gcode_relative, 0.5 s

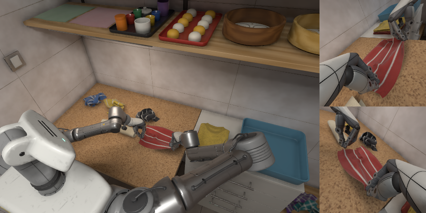R 574 -139 849, -15 14 -98, 83 55 -4, 0, tips 17 43 135, 26 50 134, 8 55 136, -11 47 60. L 582 78 847, -14 -15 -98, -83 56 3, 0, tips 18 -45 135, 26 -53 135, 7 -49 133, -11 -47 60. Base. Camera -28 -374 1806, 64 33 -69, 41 -91 -5

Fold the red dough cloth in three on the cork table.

T1 G91 G1 X0.8 Y-1.0 Z3.2 A1.3 B1.4 C-1.6 S0.4
T2 G91 G1 X1.1 Y1.0 Z3.4 A-1.6 B1.5 C1.9 S0.0
T2 M100 (thumb) -1.8 16.9 6.0
T2 M100 (index) 2.3 -9.9 4.0
T2 M100 (middle) 0.9 -10.6 4.6
T2 M100 (ring) 0.1 3.3 8.4
